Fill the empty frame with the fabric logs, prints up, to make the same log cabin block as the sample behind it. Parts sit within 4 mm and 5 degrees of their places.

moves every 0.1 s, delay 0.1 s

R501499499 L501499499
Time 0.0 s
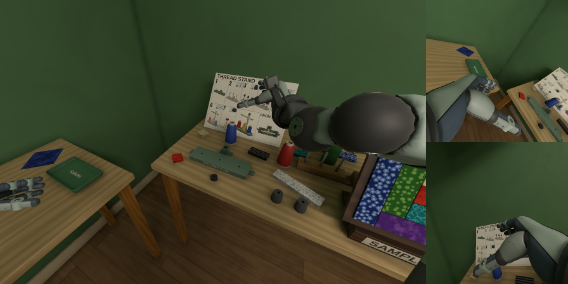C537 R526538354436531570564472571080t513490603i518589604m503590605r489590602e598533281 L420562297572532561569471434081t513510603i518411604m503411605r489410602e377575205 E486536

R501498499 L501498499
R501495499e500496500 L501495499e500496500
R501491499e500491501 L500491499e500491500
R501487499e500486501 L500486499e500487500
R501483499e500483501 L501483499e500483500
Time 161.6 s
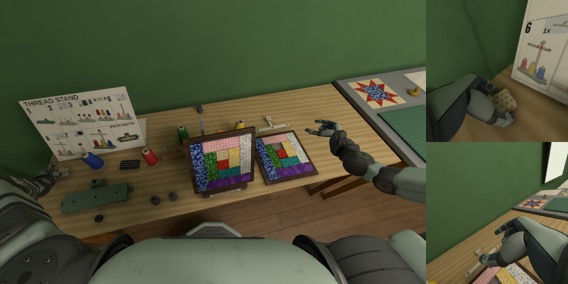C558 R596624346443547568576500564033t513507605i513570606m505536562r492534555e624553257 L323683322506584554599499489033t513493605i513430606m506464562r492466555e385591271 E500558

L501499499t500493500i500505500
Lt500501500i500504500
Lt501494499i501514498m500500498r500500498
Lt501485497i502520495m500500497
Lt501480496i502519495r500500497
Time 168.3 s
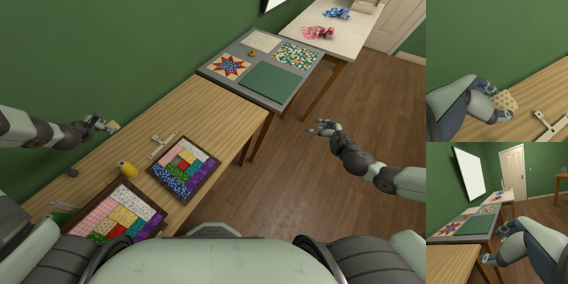C558 R596624346443547568576500564033t513507605i513570606m505536562r492534555e624552257 L404623345536583542577500436026t512489605i512437605m506463553r492464547e409522276 E500558

hold
hold
hold
hold
L507507502
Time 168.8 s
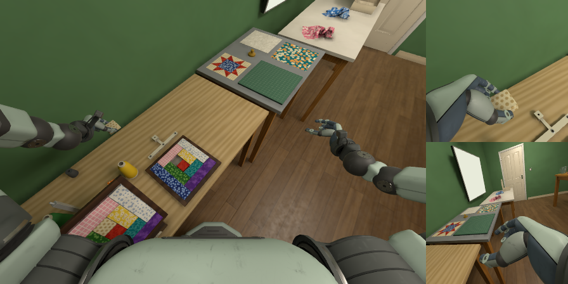C558 R596624346443547568576500564033t513507605i513570606m505536562r492534555e624552257 L404623345535584542577500436026t512489605i512437605m506463553r492464547e408522276 E500558

L517515507
L526523512
L533529515
L537533515
L537533514500499500500
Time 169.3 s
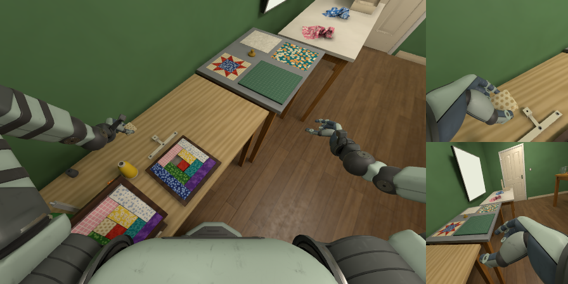C558 R596624346443547568577500564033t513507605i513570606m505536562r492534555e624552257 L417635351536584542577499436026t512489605i512437605m506463553r492464547e414529287 E500558

L536533510
L537534505
L535534495
L533534485
L531534477501499500500
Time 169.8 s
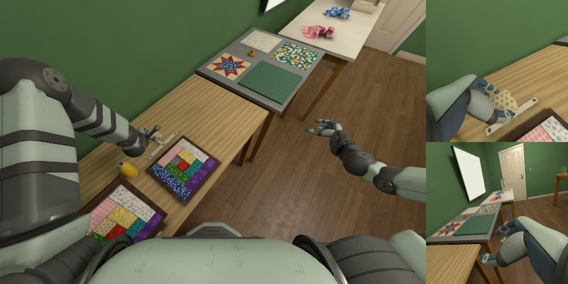C558 R596624346443547568577500564033t513507605i513570606m505536562r492534555e623552256 L437654353535584542577499437026t512489605i512437605m506463553r492464547e427545303 E500558

L530533474
L529533472
L528532473t500484498
L522525478
L515518484
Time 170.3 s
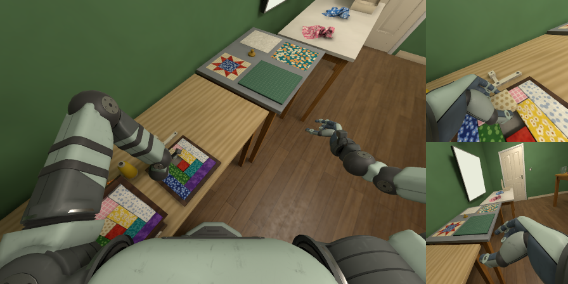C558 R596624346443547568576500564033t513507605i513570606m505536562r492534555e623552256 L453672340535583543578499437026t512489605i512437605m506463553r492464547e437567311 E500558

L507509491t500485498
L502503496
hold
Lt501486498i502514497
L499499499
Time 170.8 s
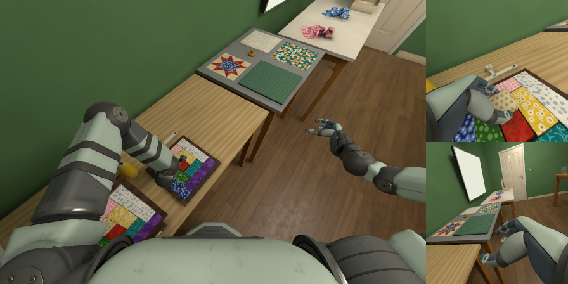C558 R596624346443547568576500564033t513507605i513570606m505536562r492534555e623552256 L456676337535583543578500437026t511489605i512437605m506463553r492464547e439576311 E500558

hold
Lt502484498i502515497
Lt502482497i502516496
Li502517496
Lt502482497
L499500499500500501500t502481497
L498500500501499504500t502482497
L498501501503498508500
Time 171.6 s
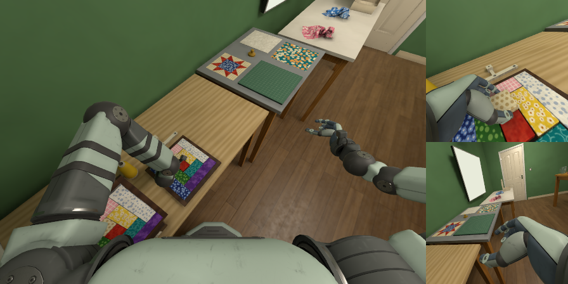C558 R596624346443547568576500564033t513507605i513570606m505536562r492534555e623552256 L456676337535584543578500437026t512489605i513437605m506463553r492464547e439576311 E500558

L498501501504498510500
L498502501503498509500e521518498
L499503501502498505500
L500503500e514503500
L500502497e512500500
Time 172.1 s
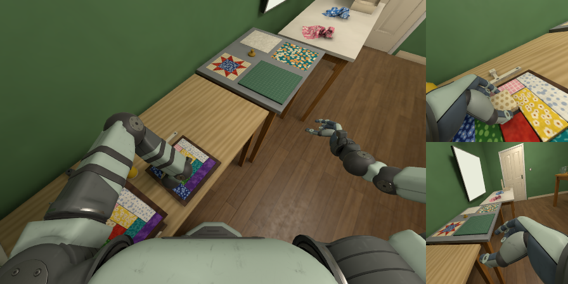C558 R596624346443547568576500564033t513507605i513570606m505536562r492534555e623552256 L455677338521586547579514440026t512489605i513437605m506463553r492464547e445585310 E500558

L501500497e510499500
L503500496499500499500e508497500
L503500496498500497500e505491502
L500502497497500493500t502483497
L497503499496500490500t502487498i501512497
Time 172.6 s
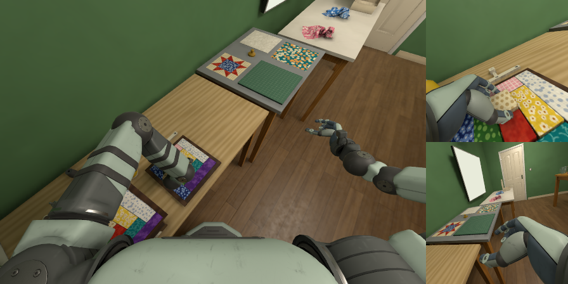C558 R596624346443547568576500564033t513507605i513570606m505536562r492534555e623552256 L456678337522586546579512440026t512489605i513437605m506463553r492464547e450583311 E500558

L496502500498500491500t500496500i500504500
L497501500500501494500t499500500i500499500
Lt499501500
L499499499500500499500
Lt499501500i500499500
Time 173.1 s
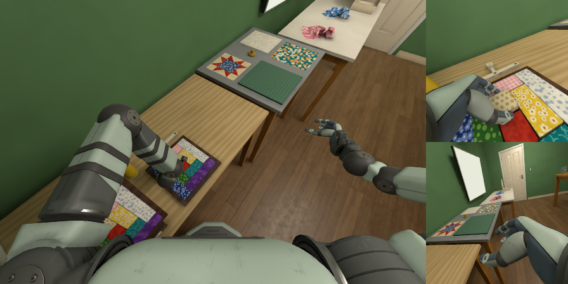C558 R596624346443547568576500564033t513507605i513570606m505536562r492534555e623552256 L456679337533583544580500440029t513490605i513435605m506463553r492464547e445578311 E500558

Lt500503500i500497500
Lt500505500i500493500m500501503r500501502
Lt500503500i500495500m500500505r500501504
Lt501500500m500500505r500501505
Lm500500505r500501505
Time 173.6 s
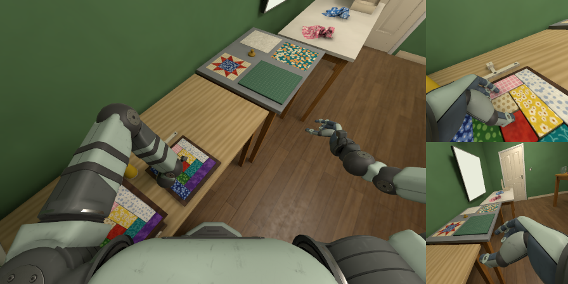C558 R596624346443547568576500564033t513507605i513570606m505536562r492534555e623552256 L456679337534583544580499440034t512494605i513431605m506463555r492465548e445577311 E500558

Lm500500504r500501504
L500495499t500498500m500500503r500501503
L499490499t500502500i500497500m500500502
L499485499t500505500i500494500r500500501
L499479499t500509500i500491500r500500501
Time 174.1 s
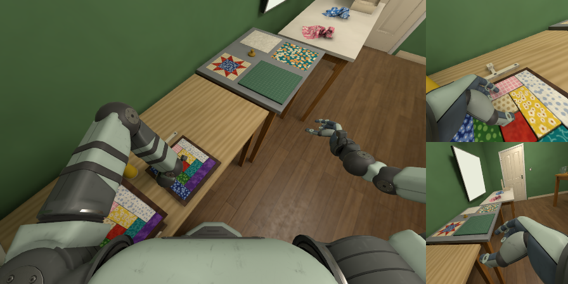C558 R596624346443547568576500564033t513507605i513570606m505536562r492534555e623552256 L456677337534583544580499440034t513493605i513429605m506463561r492466554e444576311 E500558

L496470502t500510500i500490500
L491464506
L484462513501500499500
L477464519503500498500
L472468523505500496500
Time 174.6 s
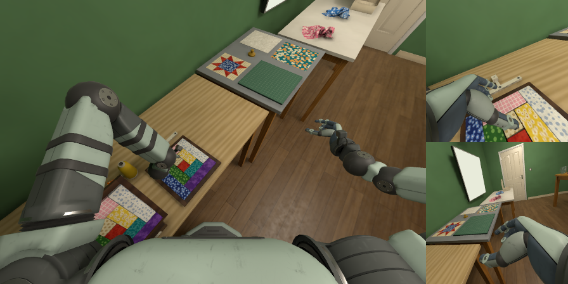C558 R596624346443546568576500564033t513507605i513570606m505536562r492534555e623552256 L453663340534583544580499440051t513504605i513417605m506463562r492466555e438559310 E500558

L469472524506501494500
L467474523509501493500
L466473520511501492500
L464472511510502492500
L462471501509502492500
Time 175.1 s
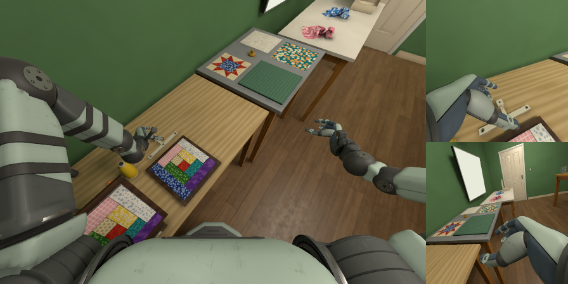C558 R596624346443547568576500564033t513507605i513570606m505536562r492534555e624552256 L438646353541574554580500439052t513505605i513417605m506463562r492466555e422543301 E500558

L461471492508502493500
L461472485509502493500
L461475482510502492500
L462478481510502492500
L467484484508501494500
